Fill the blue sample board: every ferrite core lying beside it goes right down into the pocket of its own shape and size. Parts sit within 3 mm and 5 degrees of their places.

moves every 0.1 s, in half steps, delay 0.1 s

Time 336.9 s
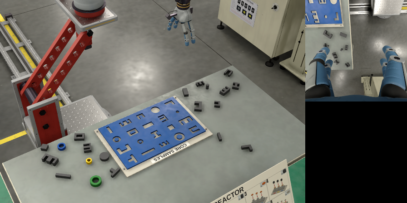C544 R536787663500600500446501584126t518426647i518574647m482574647r482426647e476658694

hold
B500499497
B500498488
B500495474
B500493461
B500490449
B501489439
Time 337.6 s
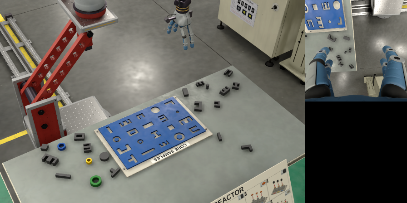C544 R534787652500600499451501587126t518426647i518574647m482574647r482426647e476658687

B502487430
B502486424
B502484419
B504484417
B505485417
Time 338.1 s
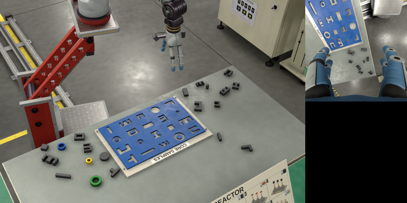C544 R521787612500600500474501597126t518426647i518574647m482574647r482426647e474658660

B506486420
B506487424
B506488431
B505490440
B505493451
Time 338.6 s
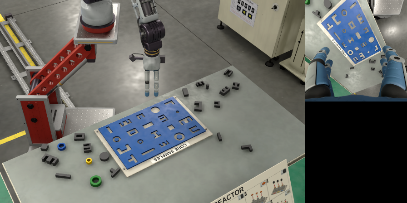C544 R496787570500600500503500600126t518426647i518574647m482574647r482426647e463658628

B504495462
B503496475
B501498488
hold
hold
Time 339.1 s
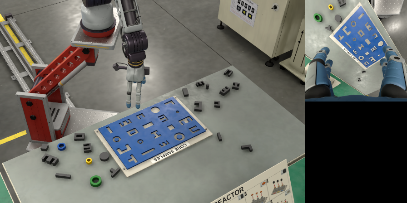C544 R485787558500600500513500599126t518426647i518574647m482574647r482426647e460658621

hold
hold
hold
R504506500
R506516500e512514500
R508530498e520526499
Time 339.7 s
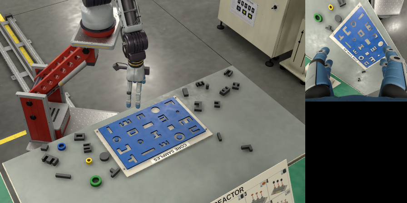C544 R485787559500600499513501599126t518426647i518574647m482574647r482426647e460658621

R508544500e524536499
R500552500e524540493
R500554500e522542493
R500552500e520542495
R500546500e518540499
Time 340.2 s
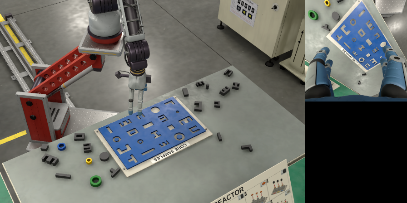C544 R487799558500600499513501599126t518426647i518574647m482574647r482426647e466669620

R500544500e518540499
R498544500e516540499
R498544500e514540499
R498544500e514540499
R498544500e512540500
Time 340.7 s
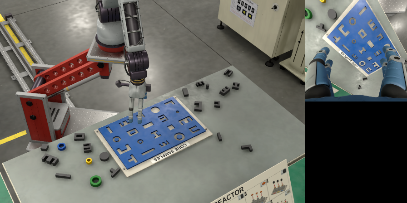C544 R487810558500600499513501599126t518426647i518574647m482574647r482426647e470677619

R498542500e512540502
R496544500e512542500
R498544500e510542502
R496544500e510542502
R496538500e508540506
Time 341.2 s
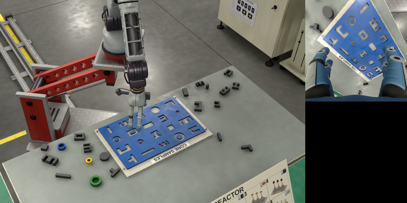C544 R486821558500600500513500599126t518426647i518574647m482574647r482426647e473687619

R496528500e506530508
R496514502
hold
hold
hold
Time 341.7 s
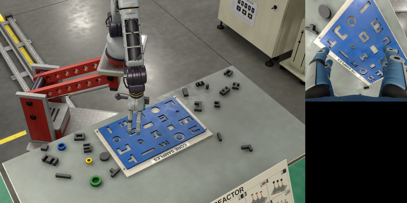C544 R485827559500600499513501599126t518426647i518574647m482574647r482426647e474693621

hold
E501500
E514505
E541513
E574524
E598531
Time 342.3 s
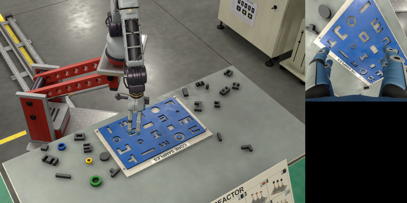C544 R485827559500600499513501599126t518426647i518574647m482574647r482426647e474693620

E602533
E584527
hold
hold
hold
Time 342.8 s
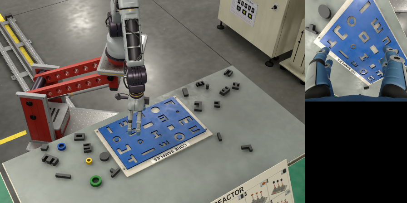C544 R485827559500600499513501599126t518426647i518574647m482574647r482426647e474693620

hold
hold
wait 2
R507502504500504500500t500503500i500498500m500498500r500502500
R518506514500510500500t500506500i500494500m500494500r500506500
R543516534500526500500t500509500i500491500m500491500r500509500
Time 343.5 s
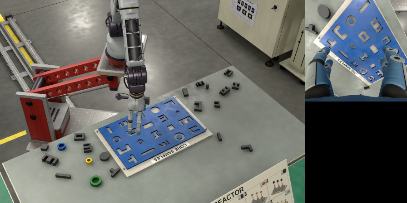C544 R486827559500600499515501599126t518428647i518572647m482572647r482428647e474693620

R570522552500540500500t500510500i500490500m500490500r500510500
R591528568500552500500t500509500i500490500m500490500r500510500
R597528573500558500500t500507500i500490500m500490500r500510500
R601530575500560500500t500505500i500489500m500489500r500511500
R602530576500560500500t500505500i500489500m500489500r500511500
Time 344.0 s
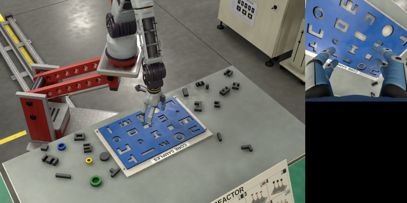C544 R508834576499600499556501583095t518443647i518554647m482554647r482446647e487693625

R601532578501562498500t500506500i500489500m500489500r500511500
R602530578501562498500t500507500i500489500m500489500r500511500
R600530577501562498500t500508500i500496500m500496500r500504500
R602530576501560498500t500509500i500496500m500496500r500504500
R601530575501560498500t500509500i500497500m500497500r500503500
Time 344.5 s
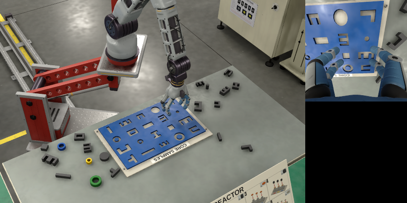C544 R531841593499600499588501548073t518453647i518542647m482542647r482458647e501695629

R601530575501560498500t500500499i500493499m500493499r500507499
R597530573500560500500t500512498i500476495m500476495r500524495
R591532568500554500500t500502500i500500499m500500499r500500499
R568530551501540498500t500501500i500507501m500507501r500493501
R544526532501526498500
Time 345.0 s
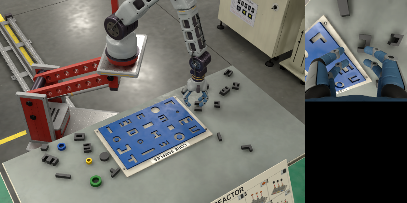C544 R555849611499600499600501501052t518463646i518531645m482531645r482469645e519702637

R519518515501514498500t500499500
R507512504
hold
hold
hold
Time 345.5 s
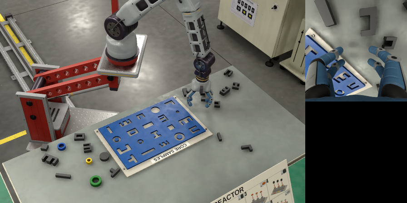C544 R559852614500600500600500492062t518461646i518539647m482539647r482461647e524705638

R500500500
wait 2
R500496500
R502494505
R512488524500498500500
R523484546500494500500
R536488573500492500500
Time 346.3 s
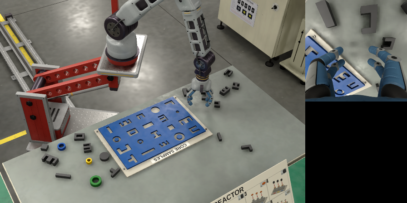C544 R560851616500600500600500492062t518461646i518539647m482539647r482461647e524704639

R544496588500490500500
R540504579500492500500
R526506554500494500500
R512506524
R504504509
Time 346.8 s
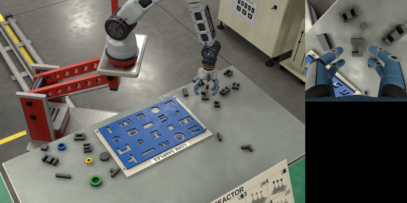C544 R569850633500600499600500499062t518461646i518539647m482539647r482461647e529703650

hold
hold
hold
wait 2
R500520500t500503500i500496500m500496500r500504500
R500538500t500507500i500493500m500493500r500507500
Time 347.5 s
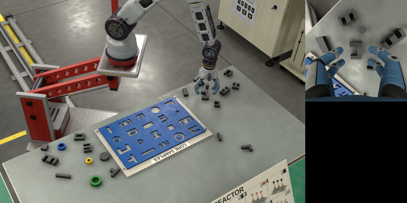C544 R570850635500600500600500500062t518461646i518539647m482539647r482461647e530704651

R500542500t500510500i500490500m500490500r500510500
R499528502t500511500i500489500m500489500r500511500
R500514500t500510500i500489500m500489500r500511500
Rt500504499i500493498m500493498r500507498
Rt500499500i500499500m500499500r500501500
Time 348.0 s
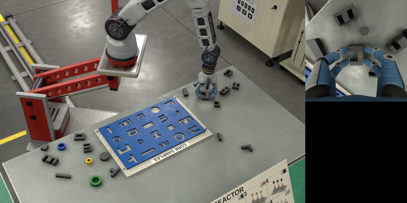C544 R570858635500600500600500500036t518475646i518526647m482526647r482474647e534709649

Rt500504499i500494498m500494498r500506498
Rt500511497i500485496m500485496r500516496
Rt500517495i500477492m500476492r500524492
Ri500476492m500476492r500523492
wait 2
R500490500
